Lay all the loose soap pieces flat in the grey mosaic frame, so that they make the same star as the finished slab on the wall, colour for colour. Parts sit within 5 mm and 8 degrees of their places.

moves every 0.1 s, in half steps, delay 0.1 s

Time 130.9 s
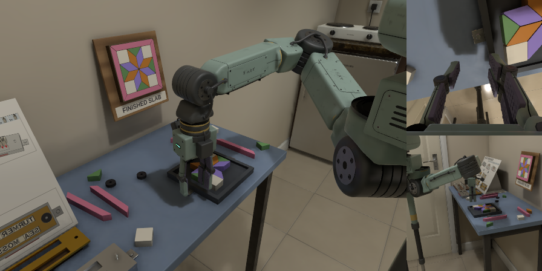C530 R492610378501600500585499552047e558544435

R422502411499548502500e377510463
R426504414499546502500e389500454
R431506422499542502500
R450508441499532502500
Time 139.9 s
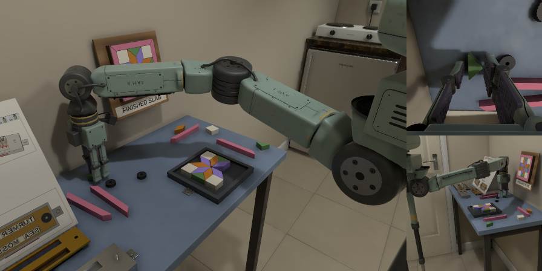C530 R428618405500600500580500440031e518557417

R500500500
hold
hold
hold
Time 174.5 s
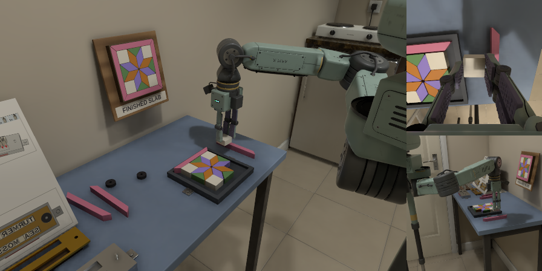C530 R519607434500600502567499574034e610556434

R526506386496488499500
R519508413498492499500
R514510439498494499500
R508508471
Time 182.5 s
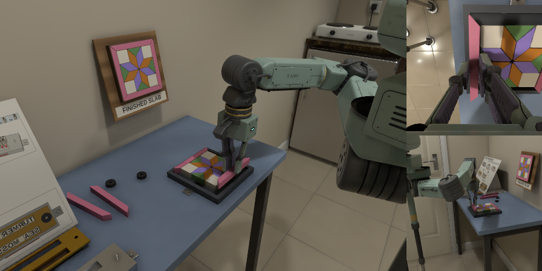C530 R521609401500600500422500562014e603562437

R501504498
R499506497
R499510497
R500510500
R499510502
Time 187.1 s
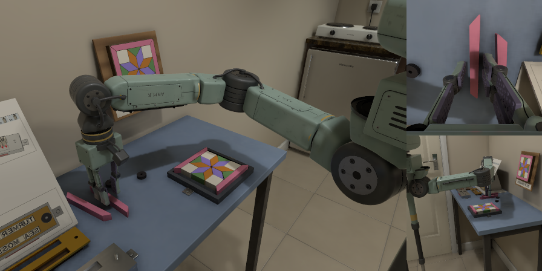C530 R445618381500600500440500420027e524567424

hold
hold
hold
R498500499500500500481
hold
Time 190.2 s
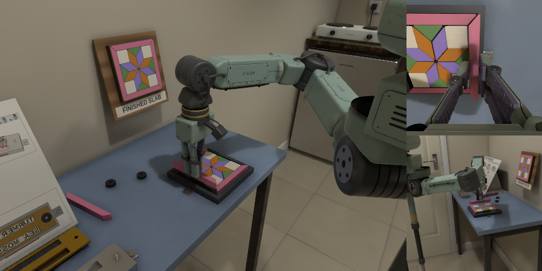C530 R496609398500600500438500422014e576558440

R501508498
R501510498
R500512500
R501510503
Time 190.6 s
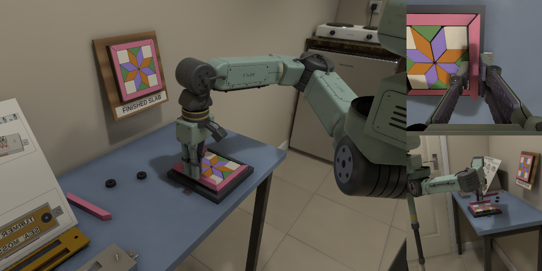C530 R497611398500600500438500422014e576559441

R503508503
R503508503
R501510503
R500508500
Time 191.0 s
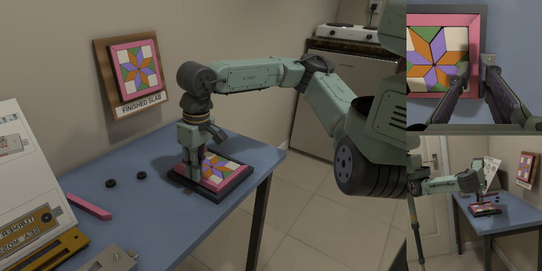C530 R497613398500600500438500422014e576560441

hold
hold
hold
R500500500502500501510
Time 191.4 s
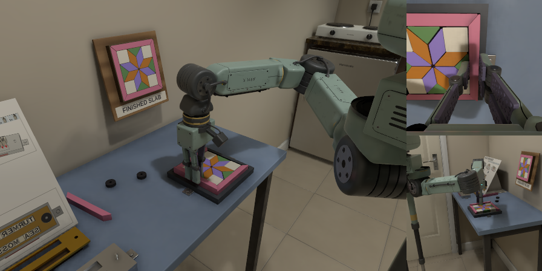C530 R497614398500600500438500422014e576560441

R500500500502500501508
R500500500500500500500
hold
hold
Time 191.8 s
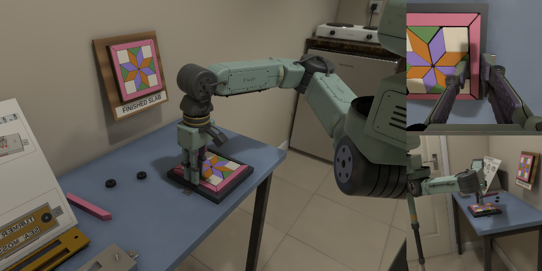C530 R497614398500600500438500422022e576560441

hold
R500492500500500500505
R496484499
R474484489500498500500
R444490477500496500500
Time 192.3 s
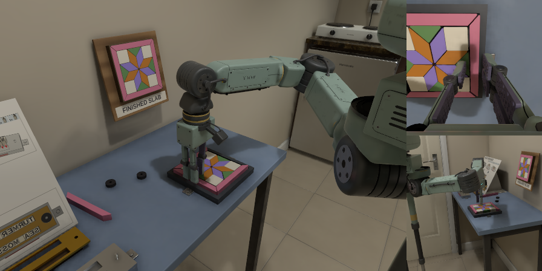C530 R494611397500600500438500421027e574559440

R412496462500492500500
R389496452500492500500
R377498446500490500500
R375500445501490503500
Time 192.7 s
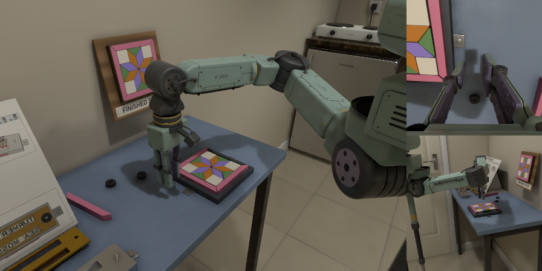C530 R471611387501600500443500418027e550557436

R378500448501490503500
R378500448501490503500
R382504450499490502500
R395508454499492502500
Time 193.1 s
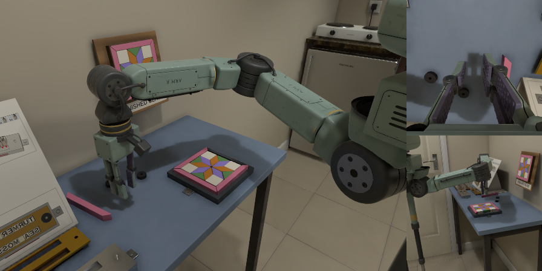C530 R447611377501600500449500414027e527557424

R421510465501494503500
R446510478501496503500
R473506491
hold
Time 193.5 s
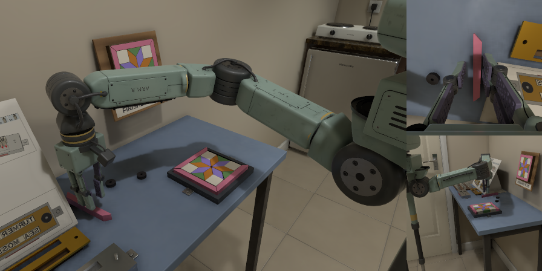C530 R437613373501600500451501413027e516558416

hold
hold
R501512498
R501522498
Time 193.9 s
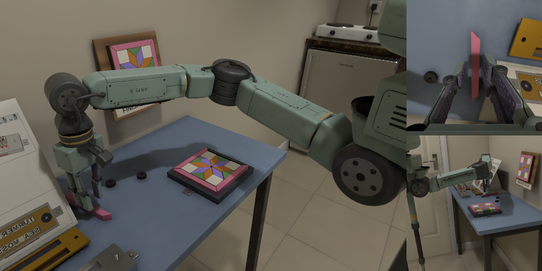C530 R437613373500600500451500413027e516558416

R501530498
R500524500
R500516500
hold
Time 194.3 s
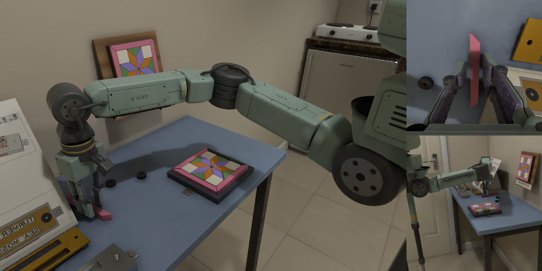C530 R437618372500600500451500413027e516561417

hold
hold
R500500500499500502481
hold
hold
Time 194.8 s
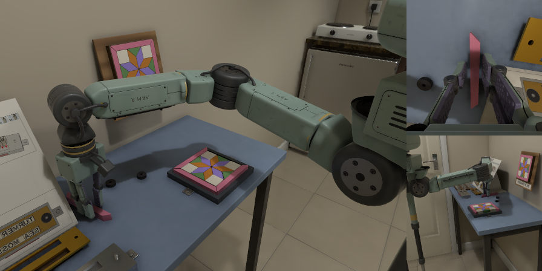C530 R437618372499600500451500413019e516561417

hold
hold
hold
hold
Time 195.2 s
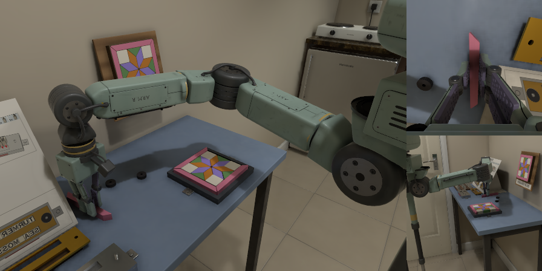C530 R437618372499600500451500413014e516561417

hold
R500480500
R504460501
R520452511500502500500
R542462525501504498500
R572472543501504498500
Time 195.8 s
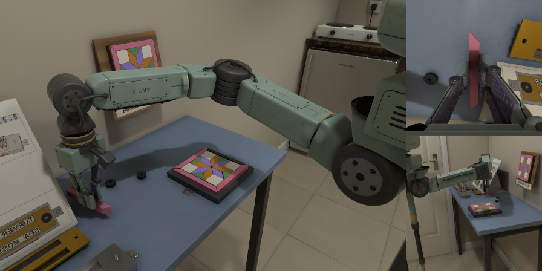C530 R441610375499600500450500413014e520557419

R595478557498504499500
R607488564498506499500
R611494567499506497500
R611500565501506498500
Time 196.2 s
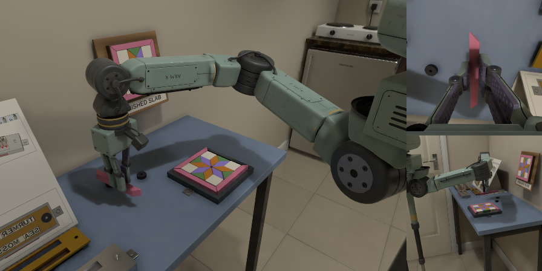C530 R462607387499600500447499415014e541555432

R609500564499506497500
R611502565499506497500
R611500567499506497500
R611500567501506498500
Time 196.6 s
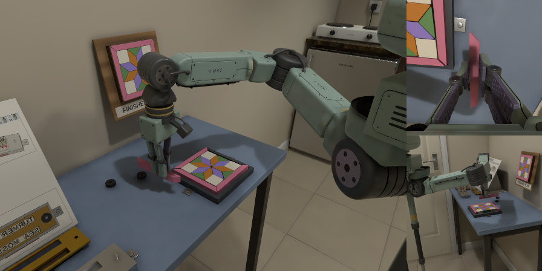C530 R482607398499600500444499417014e566556439

R609500564501506498500
R613502565501506498500
R611502565499506497500
R604504560499506497500
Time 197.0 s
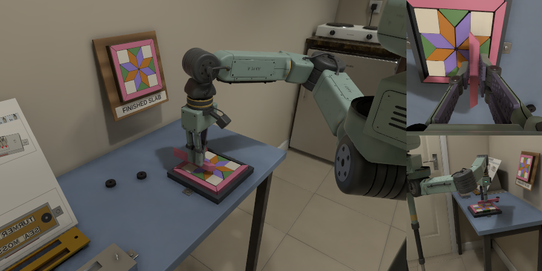C530 R507607413499600500440499420014e593560439

R593506557e613504472
R570508543501504498500e588482471
R547510529e556482477
R523506514
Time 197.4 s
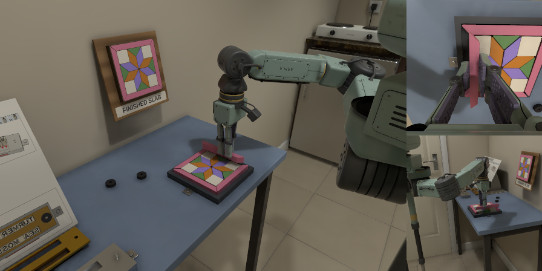C530 R521609421500600500438500422014e611559434

hold
hold
hold
R500502500
R500506500
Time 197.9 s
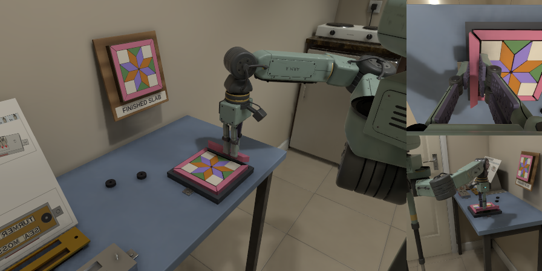C530 R523609423500600500438500422014e612559433

R500508500
R500510500
R500512500
R499510497
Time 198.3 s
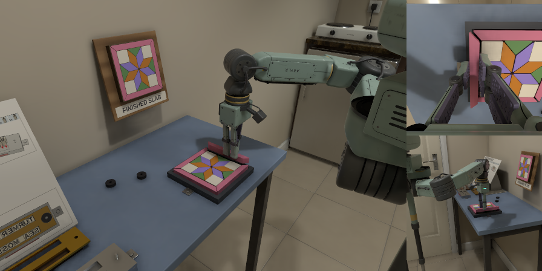C530 R523611423500600500438500422014e612560433

R496508494
R496508494
R499510497
R500508500
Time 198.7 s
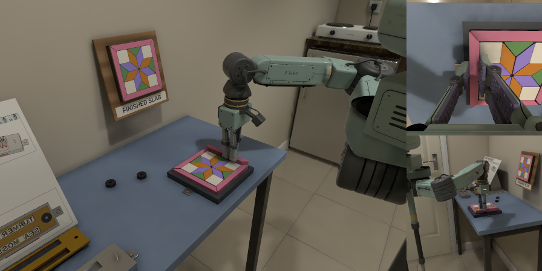C530 R523613422500600500438500422014e612561434

hold
hold
R500500500
hold
R500500500500500500510
R500500500500500500508
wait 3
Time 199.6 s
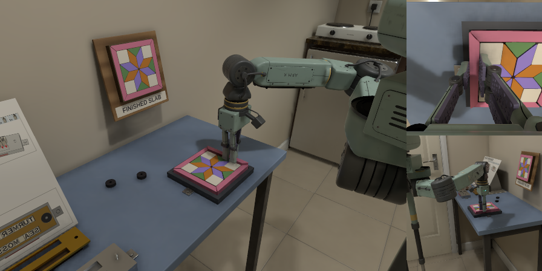C530 R523614422500600500438500422014e612561434

hold
hold
hold
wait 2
R500492500500500500540
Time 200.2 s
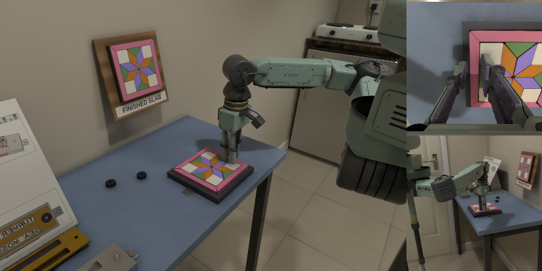C530 R523614422500600500438500422022e612561434

R499480497500500500540
R492466491500500500540
R485454482500500500540
R475434468500500500540
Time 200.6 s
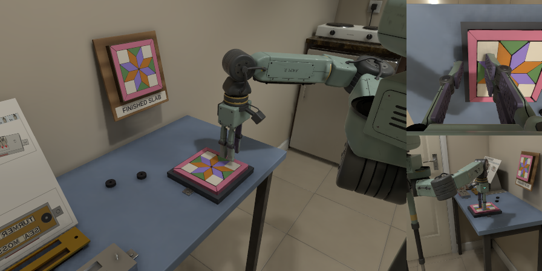C530 R521608420500600500438500422044e610558434

R466422457500500500540
R463420454500500500540
R466430457500500500539
R474444466
